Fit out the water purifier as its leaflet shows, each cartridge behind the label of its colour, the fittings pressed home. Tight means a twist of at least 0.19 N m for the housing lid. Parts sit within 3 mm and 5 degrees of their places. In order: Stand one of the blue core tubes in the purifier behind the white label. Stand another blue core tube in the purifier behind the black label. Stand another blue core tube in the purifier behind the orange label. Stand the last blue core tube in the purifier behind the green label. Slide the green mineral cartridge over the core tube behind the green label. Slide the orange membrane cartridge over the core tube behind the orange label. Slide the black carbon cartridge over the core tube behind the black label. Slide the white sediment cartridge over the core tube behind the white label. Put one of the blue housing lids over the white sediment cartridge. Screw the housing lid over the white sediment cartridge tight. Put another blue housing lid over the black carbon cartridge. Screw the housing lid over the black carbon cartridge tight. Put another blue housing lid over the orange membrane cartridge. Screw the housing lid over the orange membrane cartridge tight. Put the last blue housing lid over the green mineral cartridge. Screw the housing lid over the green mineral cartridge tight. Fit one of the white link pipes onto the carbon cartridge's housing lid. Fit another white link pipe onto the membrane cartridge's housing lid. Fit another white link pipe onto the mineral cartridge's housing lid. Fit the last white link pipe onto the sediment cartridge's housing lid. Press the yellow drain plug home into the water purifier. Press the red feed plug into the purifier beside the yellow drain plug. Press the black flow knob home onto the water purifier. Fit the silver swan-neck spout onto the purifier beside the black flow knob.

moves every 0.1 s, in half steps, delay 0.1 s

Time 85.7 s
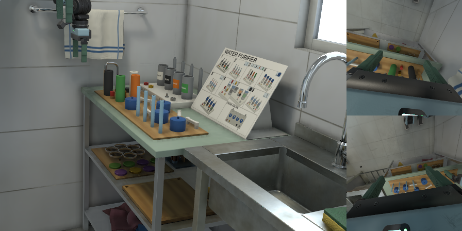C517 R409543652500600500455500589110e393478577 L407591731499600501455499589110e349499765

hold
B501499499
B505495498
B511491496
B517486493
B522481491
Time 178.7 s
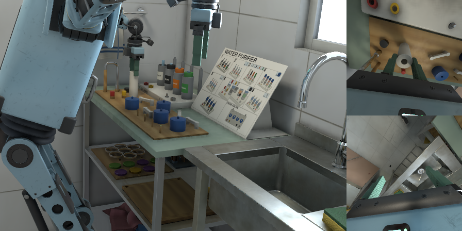C517 R520553543500600500519500598110e473502481 L462610769500600500543500410039e389533756

L505432507
L509412514
L521400529
L533398545
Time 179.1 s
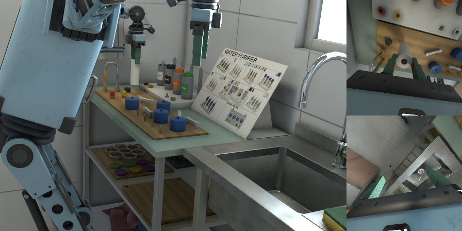C517 R520553543500600500519500598110e473502481 L465592772500600501543500410039e389532756

L546406562498500501500
L554418574
L561432582
L562442584
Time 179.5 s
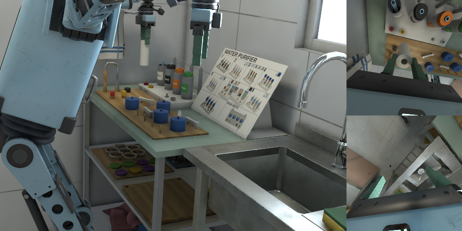C517 R520553543500600500519500598110e473502481 L476574787500600499543499410039e405530759

L556450578e598474501
L546460564
L533470545
L519482529
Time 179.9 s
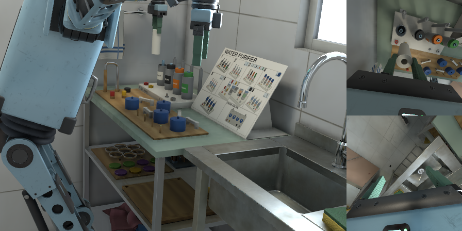C517 R520553543500600500519500598110e473502481 L487565801500600499543499410039e425525757

L510492516
hold
hold
L498500501
hold
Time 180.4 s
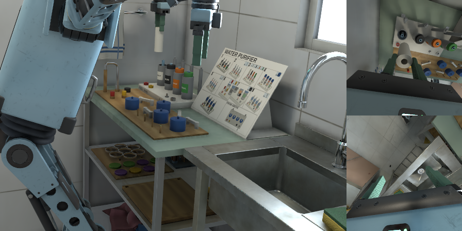C517 R520553543500600500519500598110e473502481 L488564803500600500543500410039e428524757

hold
B501502500
B502507500
B504512500
B504512500
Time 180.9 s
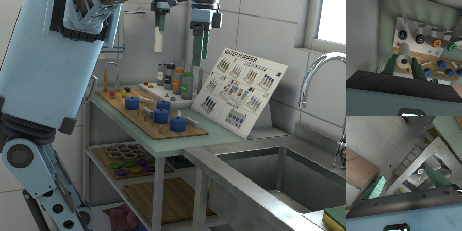C517 R520553544500600500519500598110e473502484 L488563804500600500543501410039e428524760

hold
hold
hold
hold
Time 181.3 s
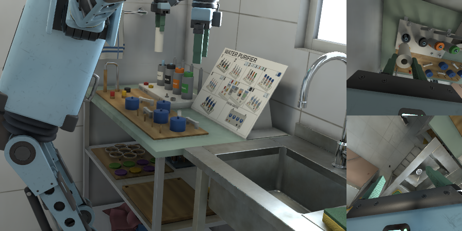C517 R520553547500600500519500598110e473502486 L488564807500600500543500410039e428524761

hold
hold
hold
hold
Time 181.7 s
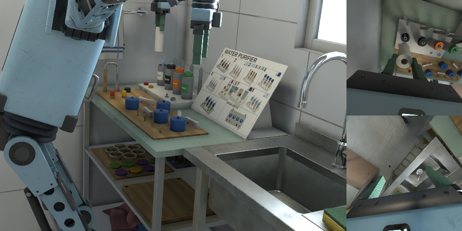C517 R520553547500600500519500598110e473502486 L488564807500600500543500410039e428524761

hold
hold
L499512503
L498522501
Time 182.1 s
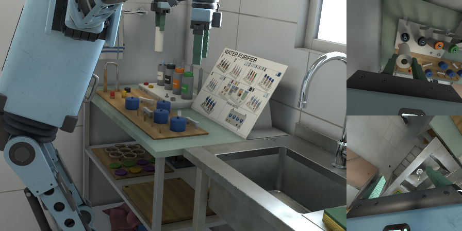C517 R520553547500600500519500598110e473502486 L488564807500600500543500410039e428525761

L498526501
L500522500499500498500
L502516499
L502508499
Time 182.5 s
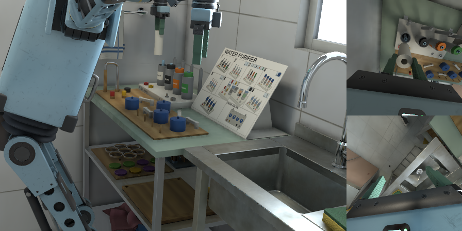C517 R520553547500600500519500598110e473502486 L488569807500600500543500410039e426527762

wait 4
L500500500
hold
hold
hold
L513504500508500504500
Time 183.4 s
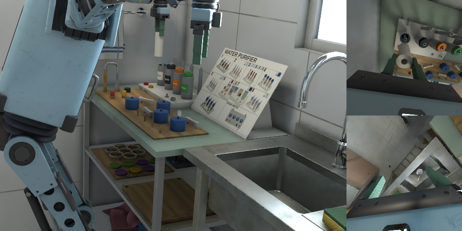C517 R520553547500600500519500598110e473502486 L488570807500600500543500410039e426527762

L527510499513500506500
L537514497518500508500
L537516497518500508500
L525516498512500504500
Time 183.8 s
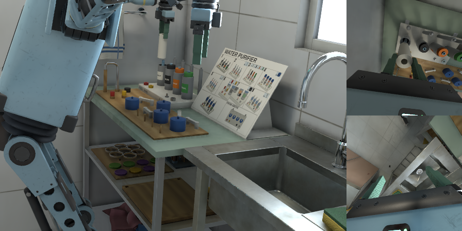C517 R520553547500600500519500598110e473502486 L495573806495599512543513411039e432527761

L507516502
L499512503500500500500
L499508503
L499504503
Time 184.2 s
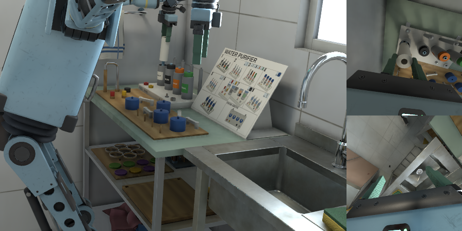C517 R520553547500600500519500598110e473502486 L496576807494599513543514411039e432528761

L498502505
L496500506
L496500506
L495502510494500496500
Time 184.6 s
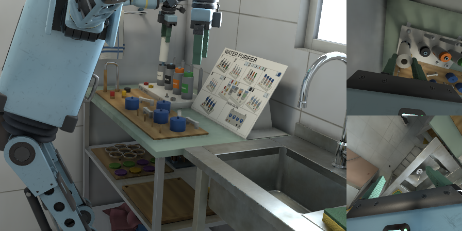C517 R520553547500600500519500598110e473502486 L496576808495599513543514411039e432528761

L495504515487500494500
L494508513485500495500
L497510510489500493500
L499512503494500496500
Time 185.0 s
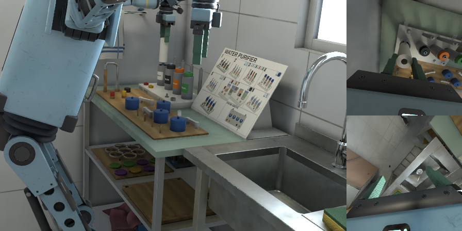C517 R520553547500600500519500598110e473502486 L494578810500600502543502410039e435529760

L499514498
L499514498
L500512500
L500512500
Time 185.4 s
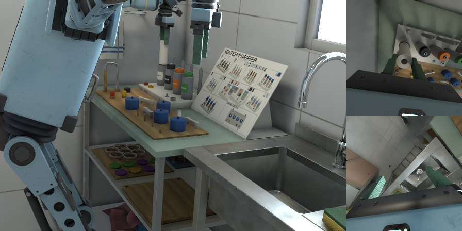C517 R520553547500600500519500598110e473502486 L494580810500600501543501410039e435530760

L500514500
hold
hold
hold
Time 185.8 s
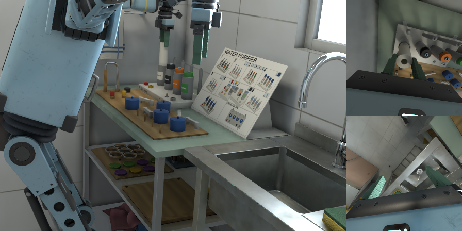C517 R520553547500600500519500598110e473502486 L494582810500600501543501410039e435531760

hold
L500514500
L500532500
L500554500
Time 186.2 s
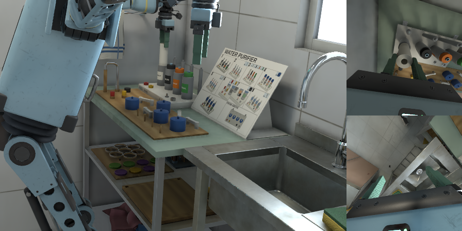C517 R520553547500600500519500598110e473502486 L494586810500600501543501410039e435532760

L501568502
L501570502
L501562502
L500544500
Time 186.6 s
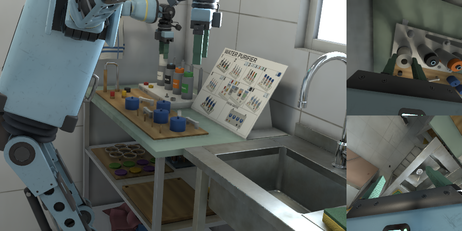C517 R520553547500600500519500598110e473502486 L494600810500600501543501410039e436537760

L498528501
L500518500
L501510502500500500513
L501504502
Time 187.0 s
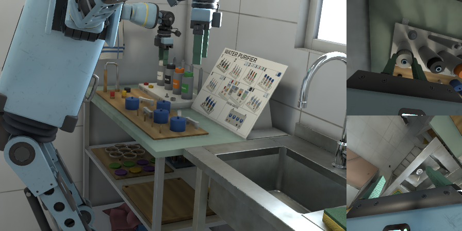C517 R520553547500600500519500598110e473502486 L494605810500600501543501410046e437539759

L500502500
hold
hold
hold
L500480500
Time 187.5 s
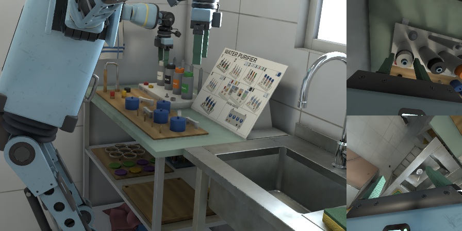C517 R520553547500600500519500598110e473502486 L494605810500600501543501410052e437539759

L499458496
L494442483
L488440468500498500528
L483454442
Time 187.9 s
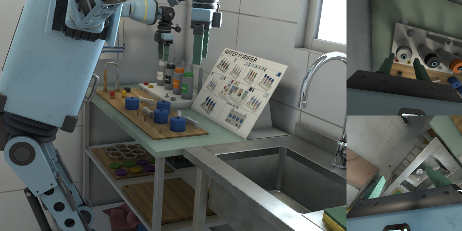C517 R520553547500600500519500598110e473502486 L494596808500600501543501410052e430535761

L477472423498496501500
L472486410498494501500
L469498396498492501500
L465508385498490501500
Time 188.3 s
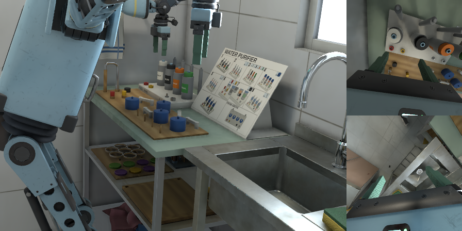C517 R520553547500600500519500598110e473502486 L488590791500600502547501412080e413533763

L462516378498488501500
L463520373497488499500
L463522373497488499500
L463524373496486501500
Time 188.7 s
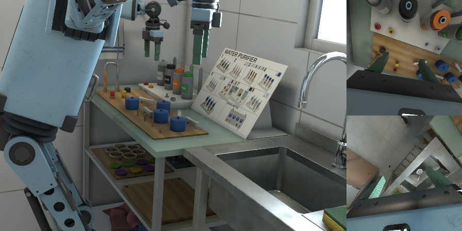C517 R520553547500600500519500598110e473502486 L479593765501600502554501416080e400533762

L462526371496486501500
L462530371496488501500
L463536375498490501500
L465546381498490501500
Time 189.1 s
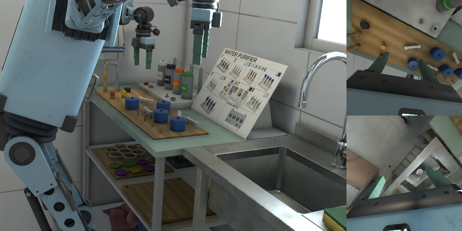C517 R520553547500600500519500598110e473502486 L470599737500600501562500421080e398533762

L472562398
L477572419498496501500
L487566452
L495552481
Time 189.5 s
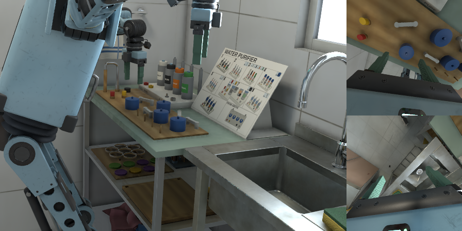C517 R520553547500600500519500598110e473502486 L464612717500600500565500424080e405538763

L499534496
L500518500
hold
L501502502
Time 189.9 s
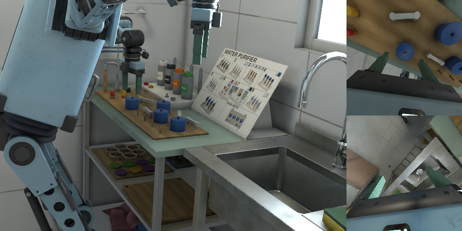C517 R520553547500600500519500598110e473502486 L464619716500600500565500424080e406539763

hold
hold
L500500500
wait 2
L503512501
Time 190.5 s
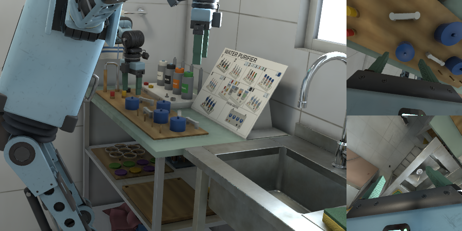C517 R520553547500600500519500598110e473502486 L464619716500600500565500424080e406539763

L505526502e515502501
L505540502
L504546501
L500540500
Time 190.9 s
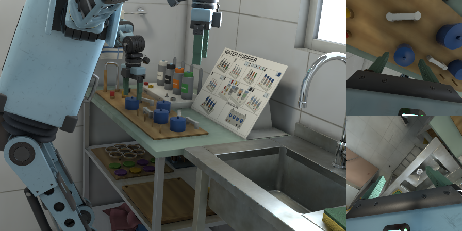C517 R520553547500600500519500598110e473502486 L465627716500600500565500424080e410541763

L500526500
L500516500
L500510500
L502506499
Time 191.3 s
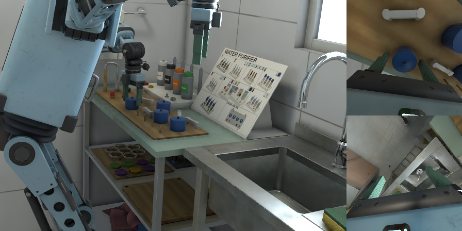C517 R520553547500600500519500598110e473502486 L465631716500600500565500424080e411543762

hold
L500500500
L500500500500500500460
L500500500500500500460
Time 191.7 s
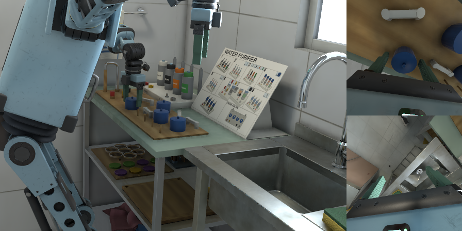C517 R520553547500600500519500598110e473502486 L465631716500600500565500424076e412543762

L500500500500500500460
L500500500500500500460
L500500500500500500490
L500500500500500500490
L500500500500500500490
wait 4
L500482500
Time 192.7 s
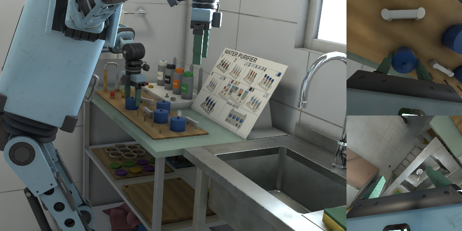C517 R520553547500600500519500598110e473502486 L465631716500600500565500424058e412543762

L499462504
L506440521500494500500
L511426543500484500500
L519424570500464500500
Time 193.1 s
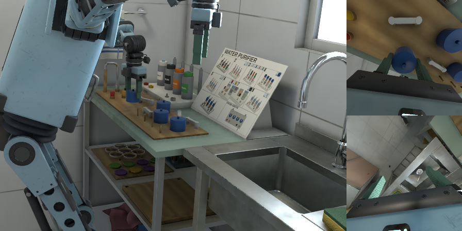C517 R520553547500600500519500598110e473502486 L466619721501600500569500428058e406538763

L526432589498440501500
L528442596498424501500
L528452594500418500500
L527460592500416500500
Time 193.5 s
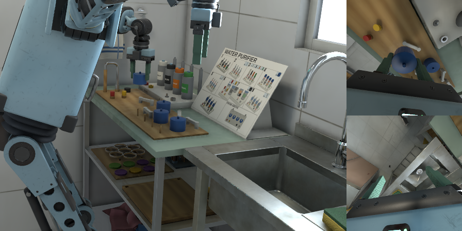C517 R520553547500600500519500598110e473502486 L473606741500600499596500473058e400534762

L526464590500414500500
L525466587500414500500
L524468585500416500500
L525468587500416500500
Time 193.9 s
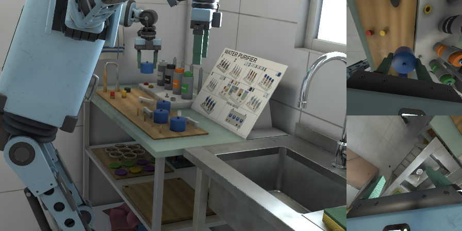C517 R520553547500600500519500598110e473502486 L478599760500600499593500537058e401534762

L525468587500416500500
L525470587500416500500
L527470586500414500500e542498504
L526466590501414502500e547494502
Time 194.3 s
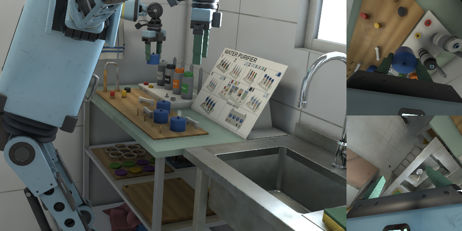C517 R520553547500600500519500598110e473502486 L485592779500600499552501586058e409534763

L528466594503416501500e553494500
L527472592502424499500
L527476592500432500500
L524486585500450500500
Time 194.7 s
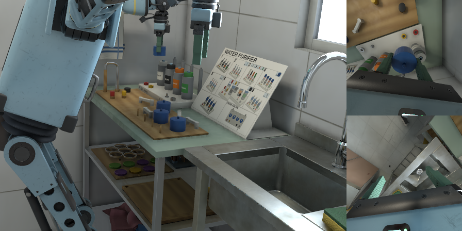C517 R520553547500600500519500598110e473502486 L491586799500600499496501600058e423533762

L522500573502470499500
L515518548503486501500
L508532523
L503530508
